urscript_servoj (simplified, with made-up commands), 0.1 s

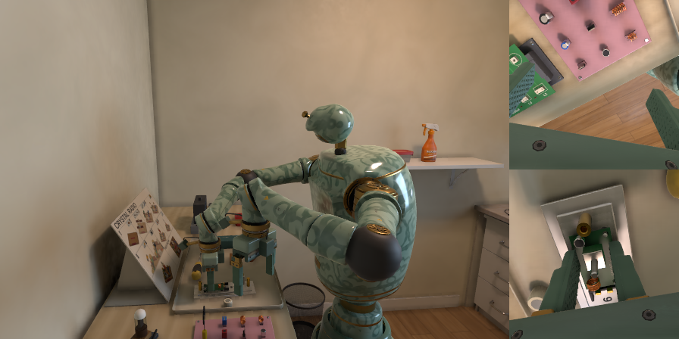R joints 95 -5 -103 62 118 -91 92, 525 61 35, 0 0 -100, 5 -100 0, 30. L joints 103 69 -83 126 136 -120 53, 404 299 184, 0 0 -100, -71 -71 -1, 110. Torso joints 268. Base. Camera 473 1008 605, -9 -98 -20, -100 9 0
right: servoj([1.6633, -0.0850, -1.8049, 1.0898, 2.0635, -1.5827, 1.6037])
right: rq_move(185)
left: servoj([1.7989, 1.2023, -1.4552, 2.1964, 2.3800, -2.0862, 0.9264])
left: rq_move(0)
set_torso([0.268])
set_base([0.000, 0.000, 0.0000])

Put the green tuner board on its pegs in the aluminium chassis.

right: servoj([1.6602, -0.0859, -1.8061, 1.0862, 2.0605, -1.5802, 1.6009])
right: rq_move(186)
left: servoj([1.7957, 1.1907, -1.4552, 2.1992, 2.3762, -2.0828, 0.9254])
